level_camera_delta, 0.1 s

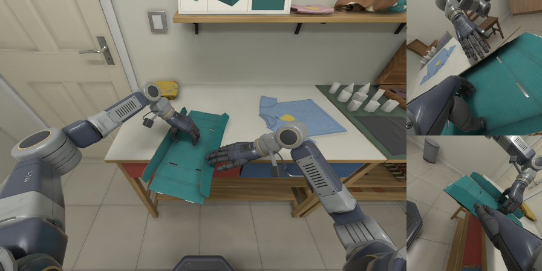R 117 503 316, -2 100 2, -96 -2 27, 32, tips 56 104 74, 27 143 97, 5 157 97, -18 145 97, -39 120 89. L -79 498 453, -1 100 1, -99 -1 13, 61, tips 15 -9 124, 20 -86 125, 4 -84 125, -12 -84 122, -28 -87 109. Base. Head 0 46. Camera 1316, 0 72 70, 100 0 0

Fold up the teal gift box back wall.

R499506502498500496499t500500500i500500500m498497503r500500500l499502497 L499517500500500505506t500500500i500489499m499499502r500500500l500500500 E500499
